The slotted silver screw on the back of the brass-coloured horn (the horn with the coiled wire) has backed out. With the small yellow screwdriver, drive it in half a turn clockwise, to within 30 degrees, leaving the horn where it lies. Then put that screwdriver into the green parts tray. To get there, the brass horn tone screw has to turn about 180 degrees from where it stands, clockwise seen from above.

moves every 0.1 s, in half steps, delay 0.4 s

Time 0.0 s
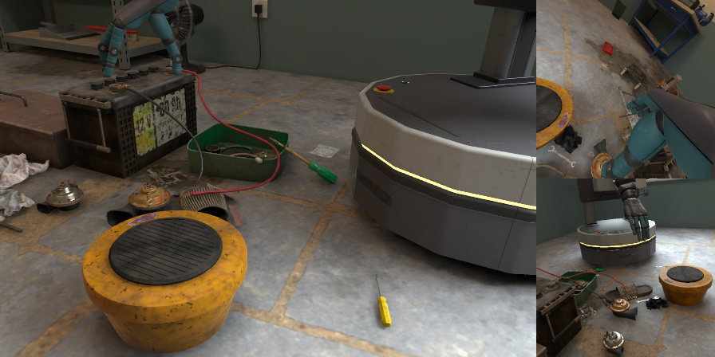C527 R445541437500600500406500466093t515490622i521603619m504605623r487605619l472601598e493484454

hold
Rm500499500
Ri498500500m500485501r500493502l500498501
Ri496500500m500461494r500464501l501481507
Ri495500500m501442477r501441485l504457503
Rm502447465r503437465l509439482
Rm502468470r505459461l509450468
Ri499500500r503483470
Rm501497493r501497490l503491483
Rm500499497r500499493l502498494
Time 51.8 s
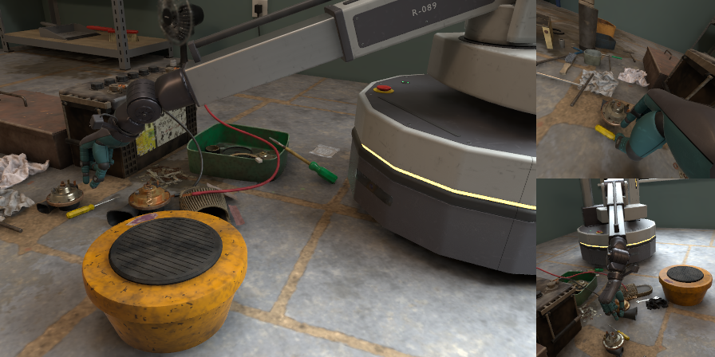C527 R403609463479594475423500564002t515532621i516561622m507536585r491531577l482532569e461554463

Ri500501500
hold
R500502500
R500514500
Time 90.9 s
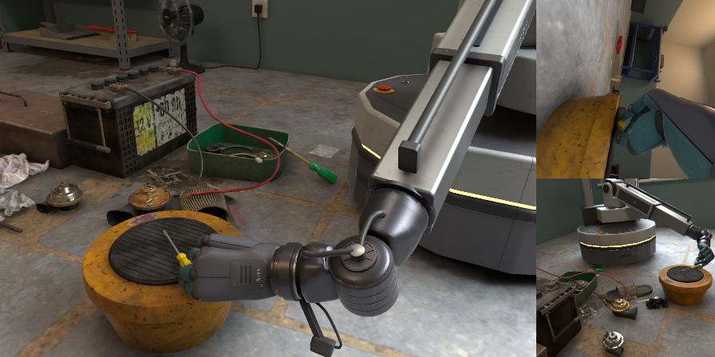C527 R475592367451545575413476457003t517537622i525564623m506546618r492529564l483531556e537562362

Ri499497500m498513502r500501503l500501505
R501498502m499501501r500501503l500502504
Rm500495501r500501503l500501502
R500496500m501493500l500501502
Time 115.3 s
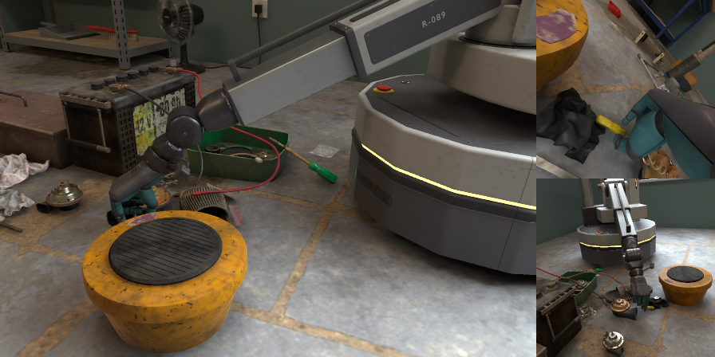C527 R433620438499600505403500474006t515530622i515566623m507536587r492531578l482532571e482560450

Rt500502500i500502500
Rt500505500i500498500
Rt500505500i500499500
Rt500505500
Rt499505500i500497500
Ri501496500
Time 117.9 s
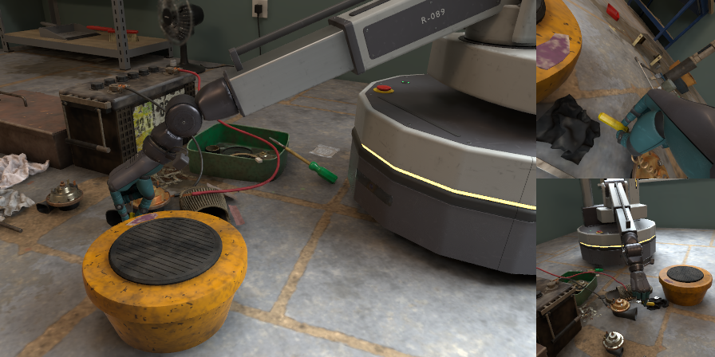C527 R433614437499600505403500474000t515539621i516562622m507532574r492528566l483530557e482554450

R526428441493472495500t504521490i503482494m500501499
R533446426490472494500
R539466414490476494500
R541482406490478494500
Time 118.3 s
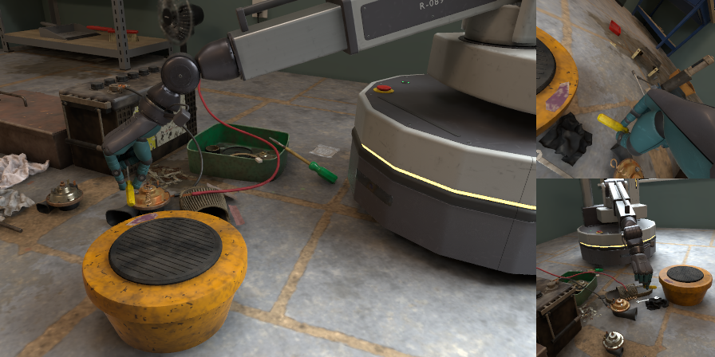C527 R434594434500600503405501468000t515537622i516560622m507532571r492528565l483531557e483537450

R542494403491480496500
R540498404494482497500
R542502403494484497500
R542504403493484495500
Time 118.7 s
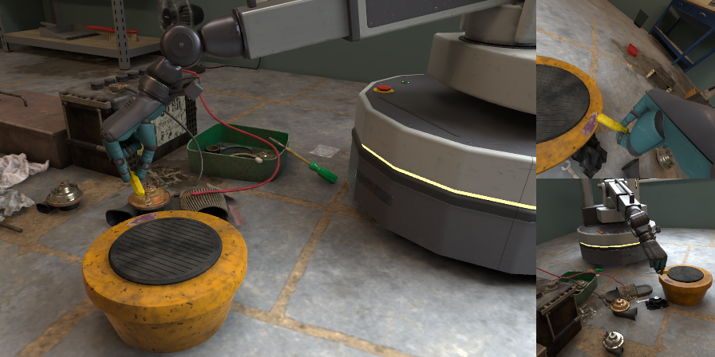C527 R441582419503600497413502450000t515537622i516560622m507533570r492528565l483531557e485526444

R542510403493484495500
R541514406494484497500
R536518418495488498500
R529520431495490498500
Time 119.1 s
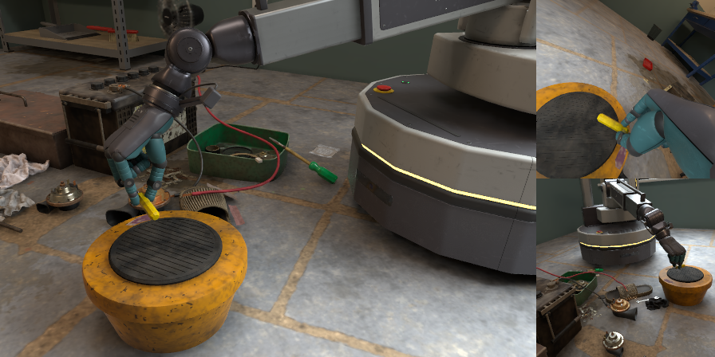C527 R452581396507600493422501438000t515537622i516560622m507533570r492528565l483531557e490526430

R520518449496492497500
R516512462496494497500
R509506482t505521491i503483495
hold
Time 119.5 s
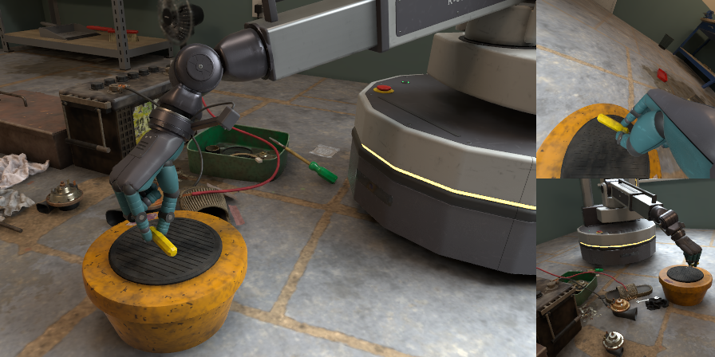C527 R459584379510599491428501431000t515537622i516560622m507533570r492528565l483531557e494529416

hold
Rt504522490
hold
R504510503
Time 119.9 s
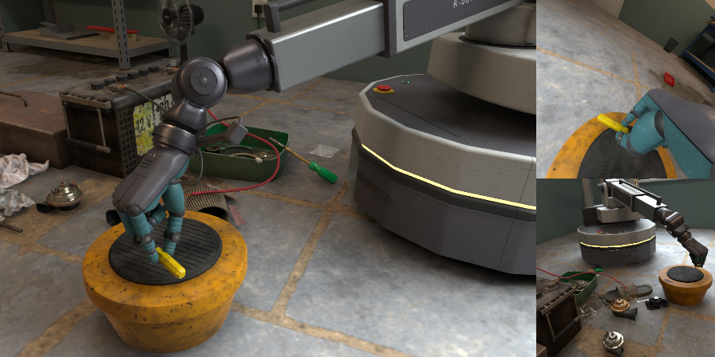C527 R463586371511599490431500428000t515537622i516560622m507533570r492528565l483531557e495531411

R508520503
R510520502
R507514501
R503506501
hold
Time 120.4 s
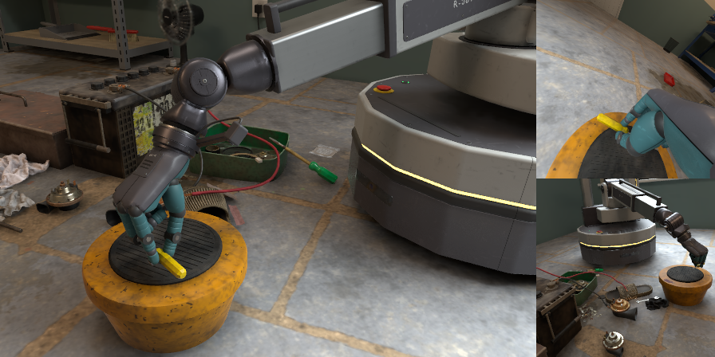C527 R463587371511599489431500428000t515537622i517560622m507533570r492528565l483531557e495532411

hold
R500500500
R500504500t505522490
R500506500
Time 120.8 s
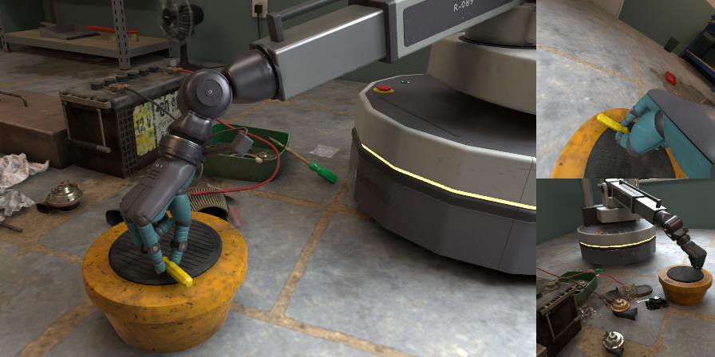C527 R465590371511599489431500428000t515537622i517560622m507533570r492528565l483531557e496535411

R498506501
R498504501
R500506500
R500506500
R500500500
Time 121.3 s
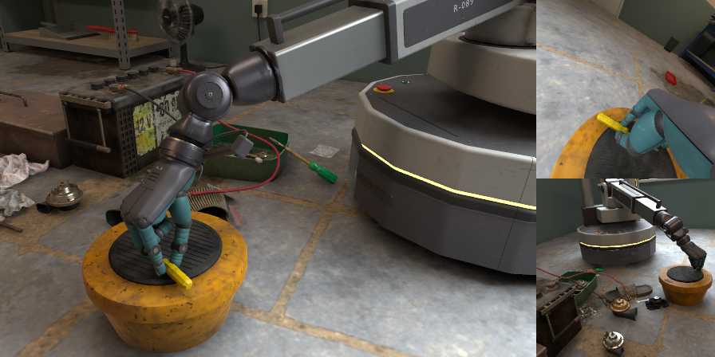C527 R465591371511599489431500428000t516537622i517560622m507533570r492528565l483531557e496535411

hold
hold
hold
hold
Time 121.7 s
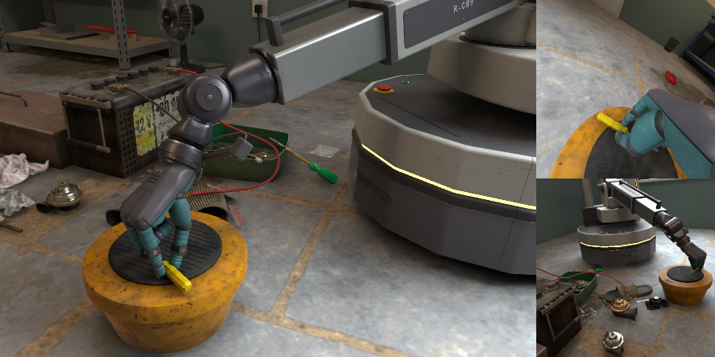C527 R465592371511599489431500428000t516537622i517560622m507533570r492528565l483531557e496536411

hold
Rt504519491i501485495
Rt502509497i501493498r500500499l501500500
Rt500499500i501500500r500500499l500500499
Ri501501500r499500500l500500501
Rt500499500r499500500l500500501
Rt500499500i500501500r500500501l500500501
Rt500498500r501500500
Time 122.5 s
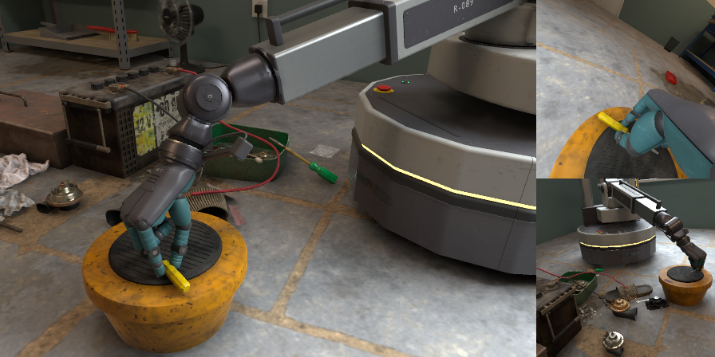C527 R465592371511599489431500428000t516537622i516560622m507533570r492528565l483531557e496536411

Rt500493500i499505501m500500503r500500502l501500502
Rt499491500i498506501m500501508r500500503l500501505
Rt499491500i498505500m499502509r499502509l500500506
Rt499493500i499501500m499502509l500501510
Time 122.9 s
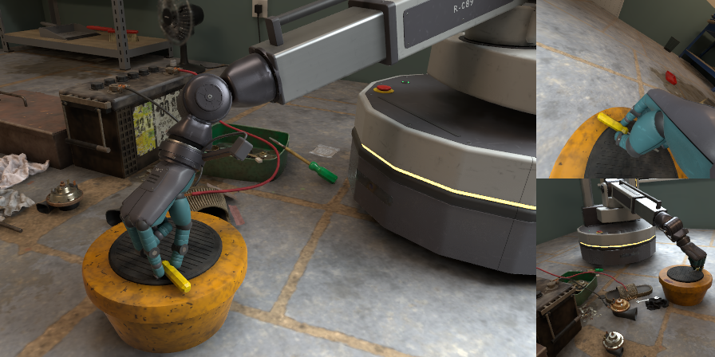C527 R465592371511599489431500428000t516535622i517562622m507533570r491528565l482531557e496536411

Rm499503506r500501505
Ri500499500m500501503r500501503l500501503
Rt499499500m500501503r500501503l500501502
Rt499500500l500501502
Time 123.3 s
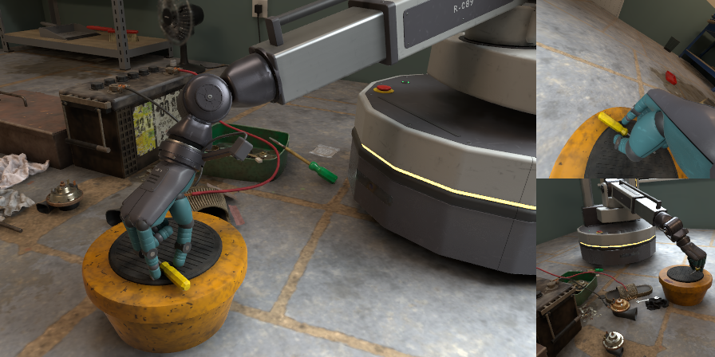C527 R465592371511599489431500428005t516530622i516567623m507533575r492528568l482531560e496536411

Rt499501501m500501505l500501504
Rl500501502
Rt500502501l500500502
hold
R500492500505500504500t500503500
R502482499509500509500
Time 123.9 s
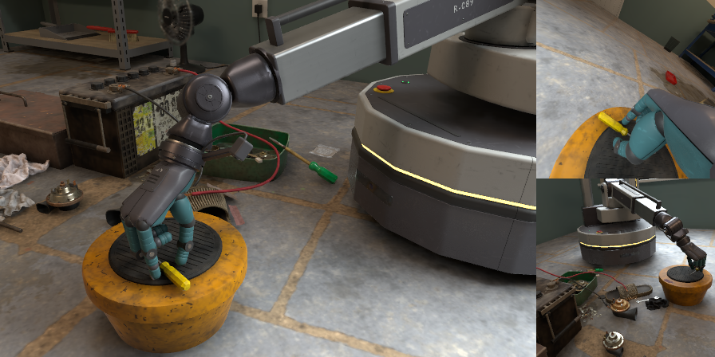C527 R465592371511599489431500428011t515526622i515567623m506536585r491531578l482532569e496536411

R503466496516500517500
R504452495523502522500
R504452495523502522500
R501462497516500518500
R502480499510500511500
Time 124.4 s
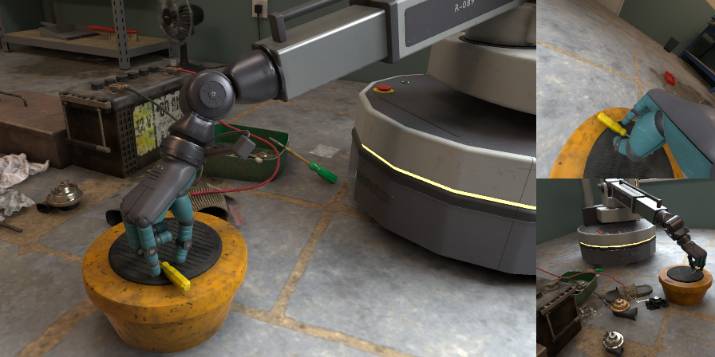C527 R465590371508599493431500428009t515528623i515567623m506536587r491531578l482532570e498534410

R500492500
hold
hold
hold
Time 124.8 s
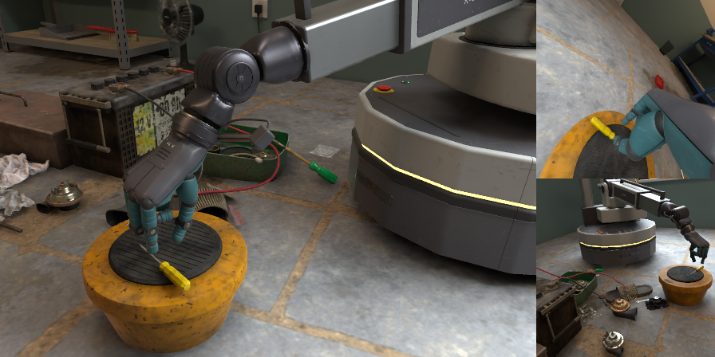C527 R465582371495600506430501428008t515529622i515567623m506536587r491531578l482532570e505526404

Rt500498500i500503500m500501501
Rt500489501i501514500m499507512
Rt500475502i503524499m498525529
Rt500470500i506529497m499555534
Rt500472499i505525496m501556525
Rt500482498i506515497m502544509
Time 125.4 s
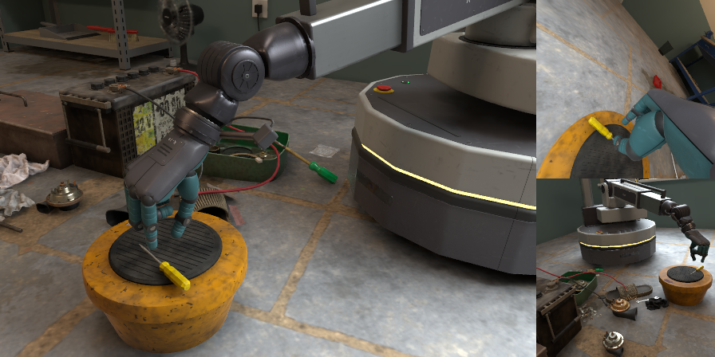C527 R465580371492599509430501429008t515528622i515567623m506537587r491531578l482532570e506525403

R500498500m502523500
Rt500496499
R500500500t500499499i501500500m500502499
R500500500504500503500t500504499i500496501m500495499
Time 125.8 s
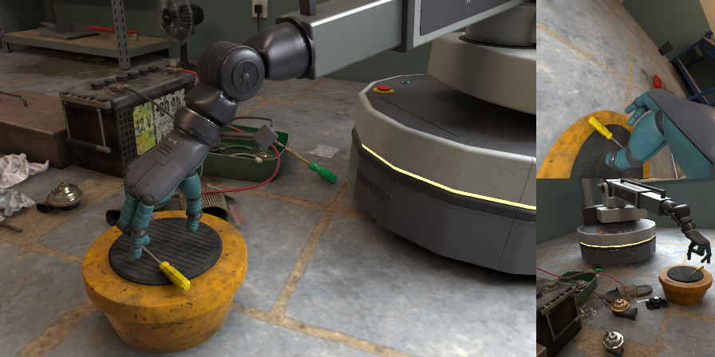C527 R465580371492599509430501428075t515500624i520597621m505582623r491531578l482532570e506525403

R503500501505500506500t500507500i500493502m500491500
R506500499509500509500t500510500i500491503m500490500
R509502500514500513500t500511500i500493502m500489500
R509502500515502515500t500511500i500494502m500489500
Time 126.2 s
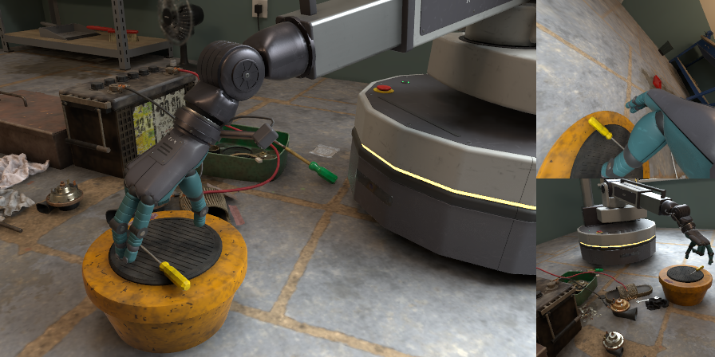C527 R465580371492599509430501429093t515490622i524604619m507605623r491531578l482532570e506524403

R509502500516502517500t500512500i500493501m500489500
R509502500516500517500t500510500i500491501m500489500
R509502500517500516500t500508500i500489501m500488500
R509502500517500516500t500506500i500489500m500488500
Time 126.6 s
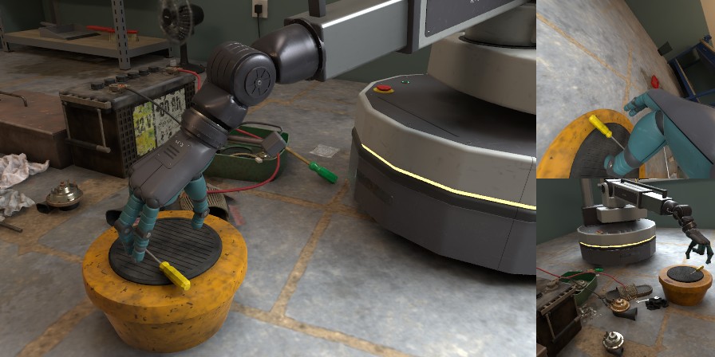C527 R466580371485598516430501429079t515500622i524595622m506593623r491531578l482532570e510525400

R509502500517502516500t500505500i500489500m500488500
R509504500515502515500t500505500i500492500m500495500
R509504500515500515500t500506500i500491500m500495500
R509502500517500516500t500507500
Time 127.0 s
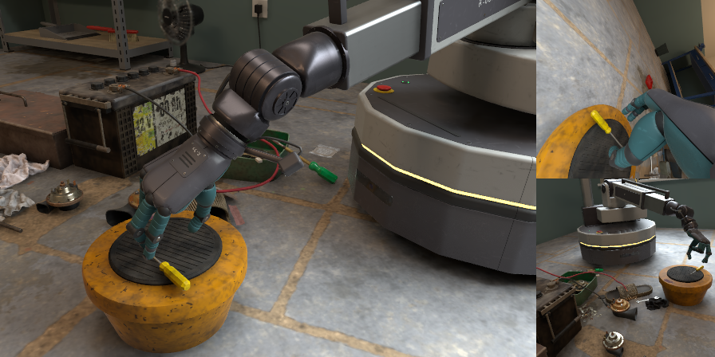C527 R467580372475593525430500429058t515511622i524587623m506582623r491531578l482532570e516527396

R507502501517500516500t500507500i500494500
R509506500516500517500t500504500
R507506501515502515500t500505500
R506508499516502514500t500504499i500497499m500498499
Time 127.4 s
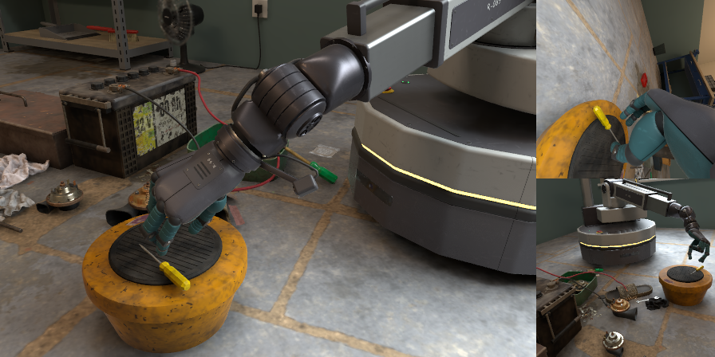C527 R469581372464585537429500430038t515519622i524573623m506570623r491531578l482532570e522530392

R504510500517500516500t500501500i500499500m500499500
R504514500516500517500t500501500m500501500
R504516498516502517500i500501500m500501500
R502516499514502513500
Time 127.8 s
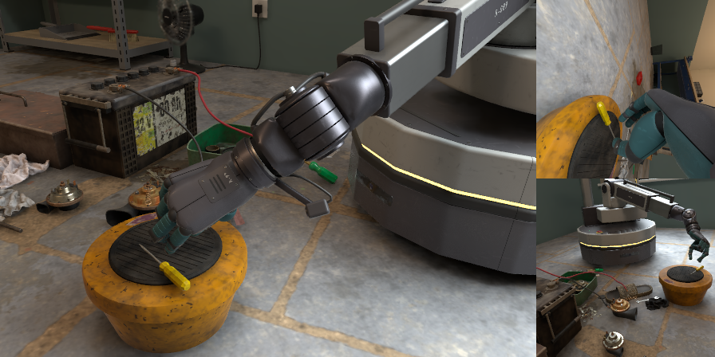C527 R470581372454575547428500430027t515525622i524568623m506567623r491531578l482532570e527534388

R502512499512500510500
R502508499
hold
R500500500500500500500
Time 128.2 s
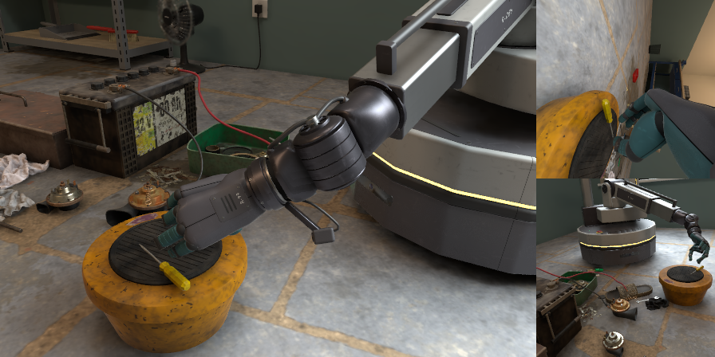C527 R471583373446563556428500431025t515527622i524567623m506567623r491531578l482532570e531540383

hold
hold
R498502501
R499504503
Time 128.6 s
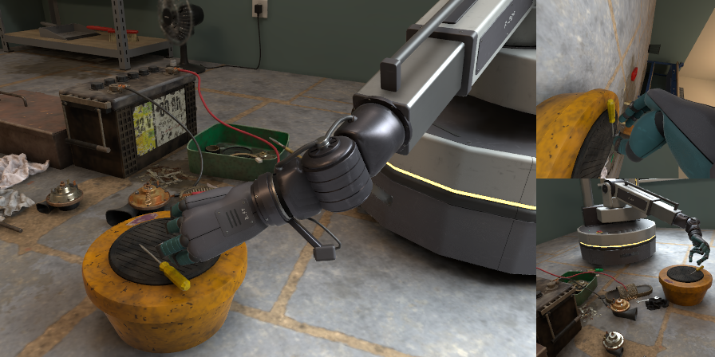C527 R471585372443558559428500431024t515527622i524567623m506567622r491531578l482532570e533544382

R501506502
R501506502
R500506500
R500504500
R500504500
R500506500
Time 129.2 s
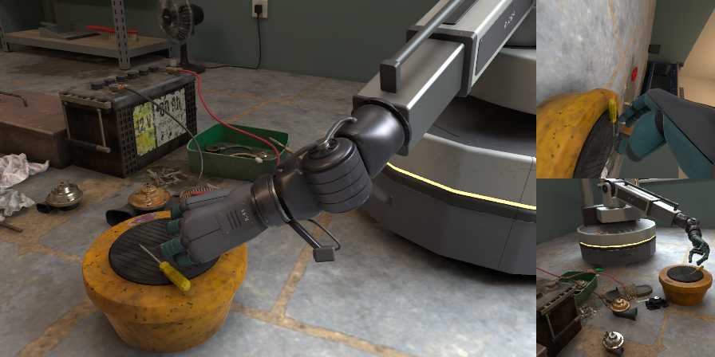C527 R471586373444558559428500431024t515527622i524567623m506567622r491531578l482532570e533545382

R500506500
R500506500
R500506500
R500500500
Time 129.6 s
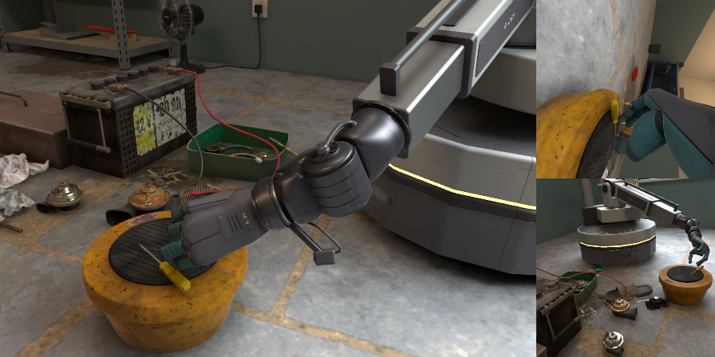C527 R471586373443558559428500431024t515527622i524567623m506567622r491531578l482532570e533546382

hold
hold
hold
hold
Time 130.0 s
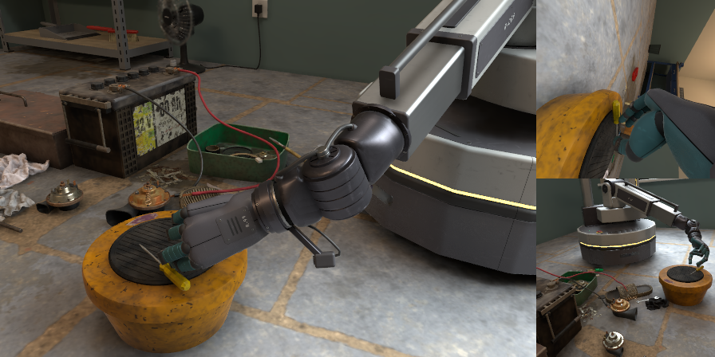C527 R471587373443557559428500431024t515527622i523566623m506567622r491531578l482532570e533546382

hold
R497500499i500501501
R495502498
R493502495
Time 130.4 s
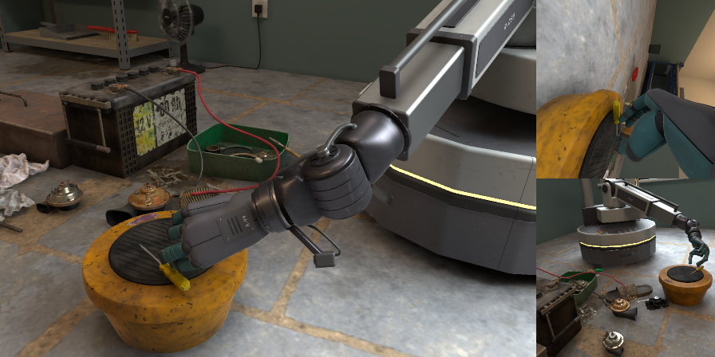C527 R471587373443558559428500431024t515527622i524566623m506567622r491531578l482532570e533546382

R492502493i501503500
R492502493i502505501
R493500495i502505500
R496498497
R497496499i501503500
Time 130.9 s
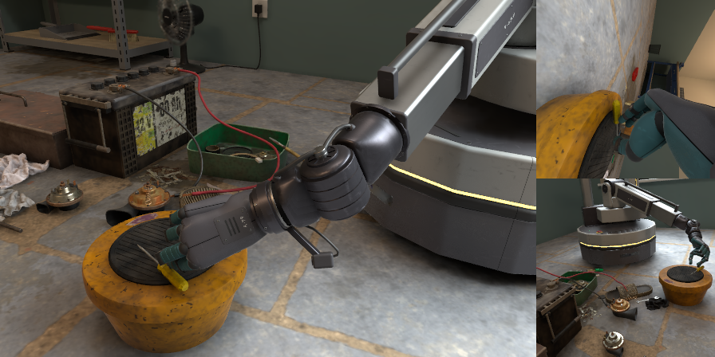C527 R470587372443558559428500431024t515528622i523566623m506567622r491531578l482532570e532546381

R502496504i501501500
R506498508i500499499
R507502505i499497499
R503506501i499496499
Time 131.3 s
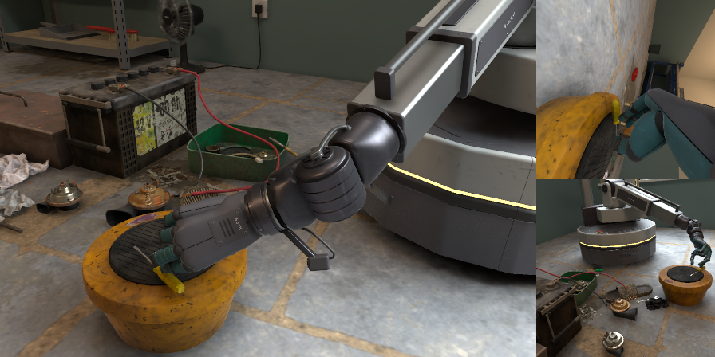C527 R469587371443558559428500431026t515528622i524570624m506567622r491531578l482532570e531546380

hold
hold
R497502499
R495502498
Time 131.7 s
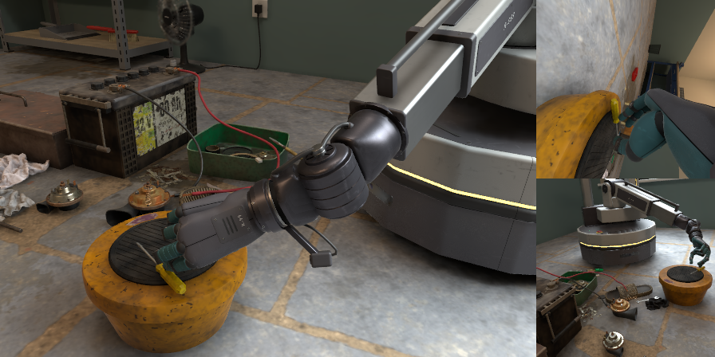C527 R470587372443558559428500431026t515528622i525570623m506567622r491531578l482532570e532546381

R493502495
R492502493
R492502493
R493500495
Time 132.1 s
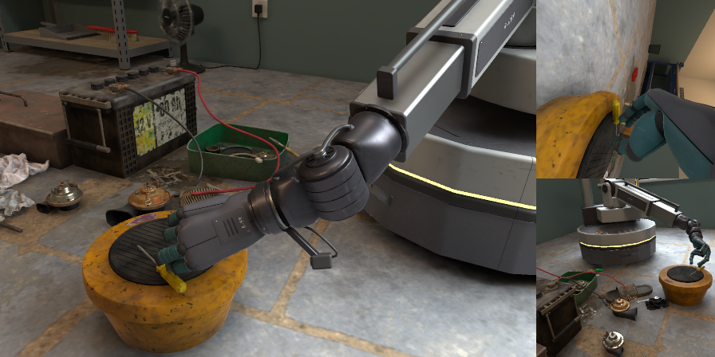C527 R470587372443558559428500431024t515528622i524567623m506567622r491531578l482532570e532546381

R495494496i501502501
R497488499
hold
Ri500499500
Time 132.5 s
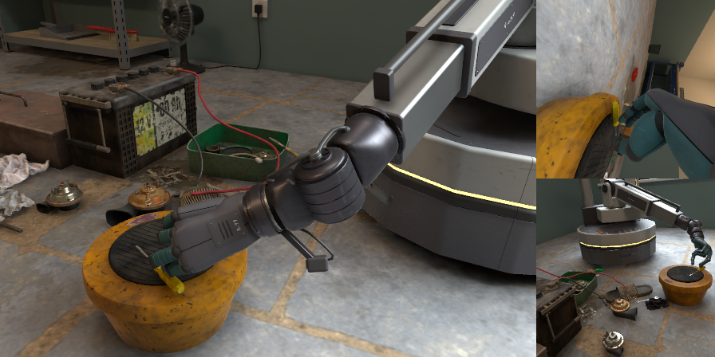C527 R468587370443558559428500431024t515528622i523566622m506567622r491531578l482532570e530546379

R500500500
hold
hold
hold
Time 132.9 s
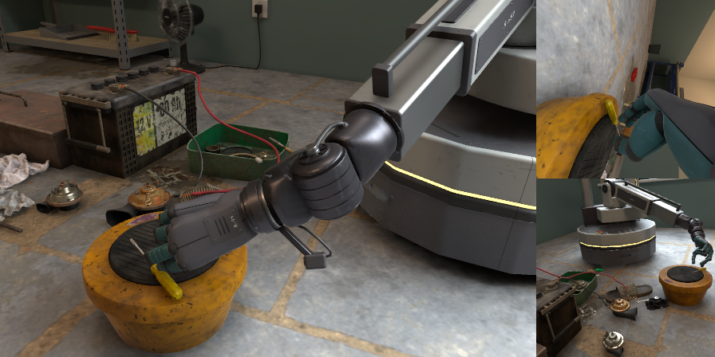C527 R468586370443558559428500431025t515528622i524568623m506567622r491531578l482532570e530545379

hold
R499500494504500503500
R498500488505500506500
R495502482509500509500
R495504478513500511500
R496508480513500511500
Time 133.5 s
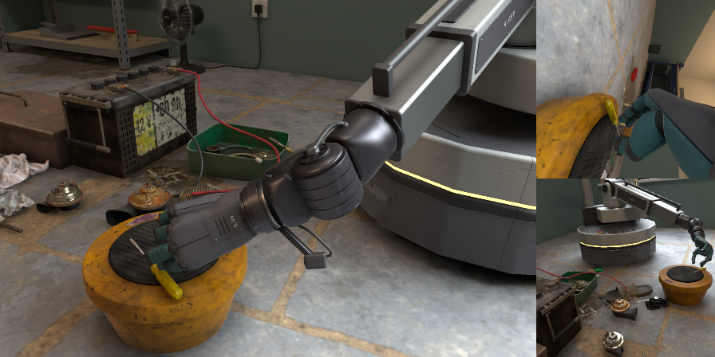C527 R468586370443557559428500431024t515528622i524567623m506567622r491531578l482532570e530545379

R496514484510498511500
R498522492506498508500
R501526497505500506500
R500522500505500504500
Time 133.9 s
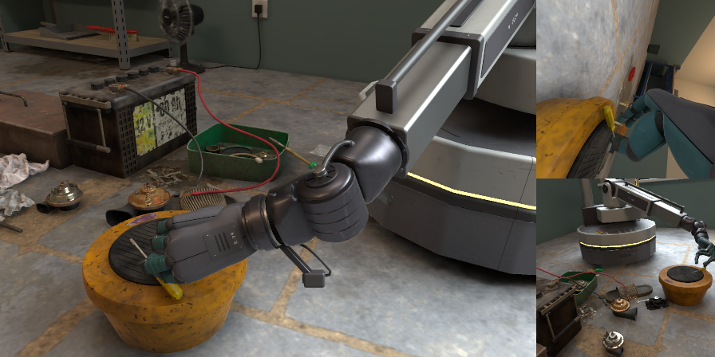C527 R467586366440548563428500431024t515528622i524567623m506567622r491531578l482532570e530548374

R500516500
hold
R500502500500500500500
hold
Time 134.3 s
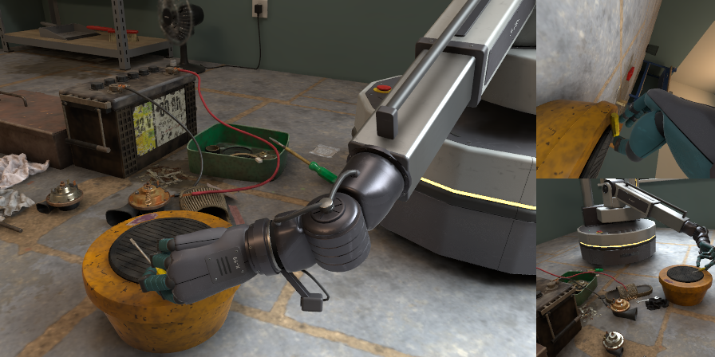C527 R467590364437541565428500431024t515528622i524567623m506567622r491531578l482532570e531555370

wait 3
R500502500
R500504500
R500506500
hold
R498504501
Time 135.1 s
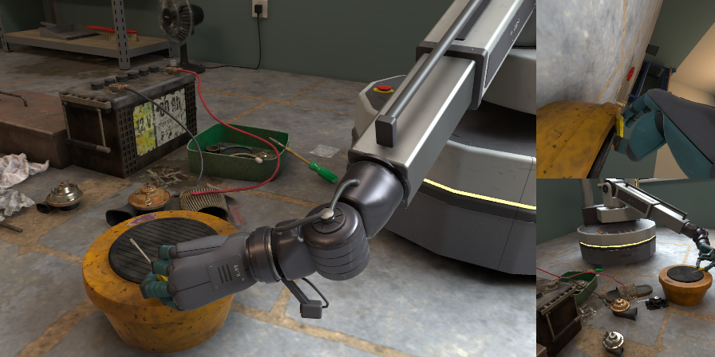C527 R467592364436540566428500430024t515528622i524567623m506567622r491531578l482532570e531558370

R498504501
R500500500i500501500
Ri500502500
Rt500501500
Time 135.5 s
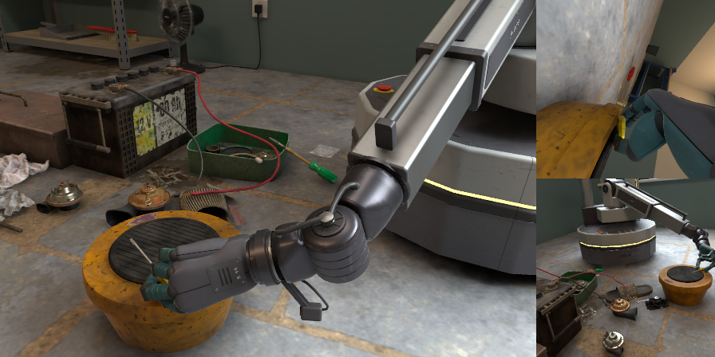C527 R467593364436540566428500430024t515528622i524567623m506567622r491531578l482532570e531559370

Ri500500499
Ri500499500
hold
hold
hold
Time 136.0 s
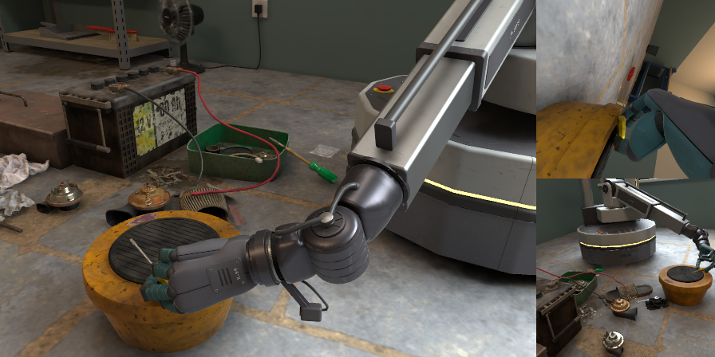C527 R467593364436540566428500430025t515528622i524568623m506567622r491531578l482532570e531559370

hold
hold
hold
hold
